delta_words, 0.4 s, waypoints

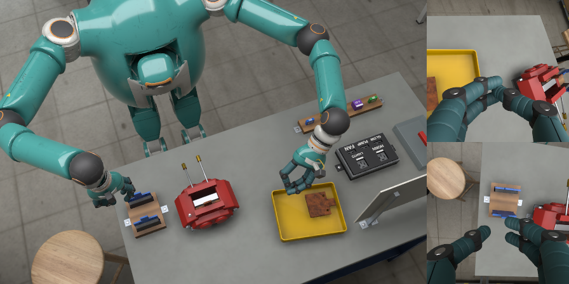R -304 1053 383, 4 100 7, 87 -7 49, 18, tips 0 -18 145, 12 17 147, -12 17 147. L 158 1112 426, -45 77 -46, -88 -46 10, 0, tips 0 1 140, 12 -2 145, -12 -3 145. Base. Camera 2128, -4 89 46, 100 5 0

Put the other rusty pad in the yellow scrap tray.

R right 18 down 8 near 2 tipnear 1 ccw 27 tipleft 6 close 1t500499500i500500500m500500500 L right 63 down 63 away 8 tipaway 6 ccw 20 tipleft 17 open 1t500507502i500494502m500496502 B500500500
